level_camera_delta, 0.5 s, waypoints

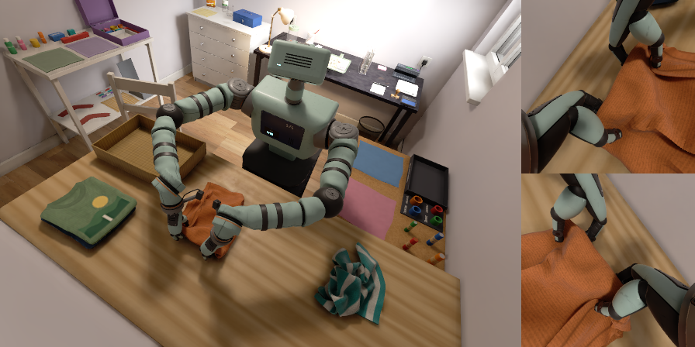R -158 768 399, 19 92 35, -16 38 -91, 15, tips 12 26 105, 18 53 106, 3 53 106. L -54 769 341, 19 92 35, 70 -38 61, 17, tips 13 -25 104, 18 -55 105, 2 -54 105. Base. Camera 794, 9 75 66, 99 -12 0

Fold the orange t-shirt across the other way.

R491499486492500504512t500492500i500507499m500508500 L492498485492500504511t500506500i500495500m501493500 B500500500
